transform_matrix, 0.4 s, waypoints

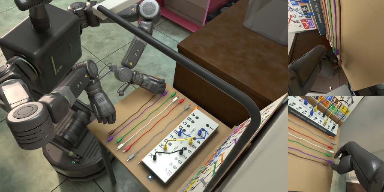R 387 -132 108, 0 0 -100, 84 -54 0, 8, tips 15 31 124, 15 64 125, 7 43 74, -10 40 66, -22 39 59. L 495 187 22, 29 79 -53, -92 39 7, 9, tips 15 -30 124, 15 -64 126, 7 -43 74, -10 -40 66, -21 -39 60. Base. Camera 714 -543 900, -24 57 -79, 92 39 0
right matrix: 0.535 0.845 0.004 0.387 0.845 -0.535 0.000 -0.132 0.002 0.003 -1.000 0.108; gripper: 0.008; thumb: 0.015 0.031 0.124; index: 0.015 0.064 0.125; middle: 0.007 0.043 0.074; ring: -0.010 0.040 0.066; little: -0.022 0.039 0.059
left matrix: -0.267 -0.918 0.294 0.495 -0.467 0.390 0.793 0.187 -0.843 0.074 -0.533 0.022; gripper: 0.009; thumb: 0.015 -0.030 0.124; index: 0.015 -0.064 0.126; middle: 0.007 -0.043 0.074; ring: -0.010 -0.040 0.066; little: -0.021 -0.039 0.060
base: 0.000 0.000 0.000

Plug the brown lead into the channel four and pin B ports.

right matrix: 0.536 0.844 0.004 0.387 0.844 -0.536 0.000 -0.131 0.002 0.003 -1.000 0.108; index: 0.015 0.065 0.125; little: -0.022 0.039 0.060
left matrix: -0.218 -0.954 0.208 0.501 -0.493 0.292 0.820 0.183 -0.842 0.075 -0.534 0.054; index: 0.015 -0.064 0.125; middle: 0.006 -0.043 0.074; ring: -0.010 -0.041 0.066; little: -0.021 -0.039 0.059
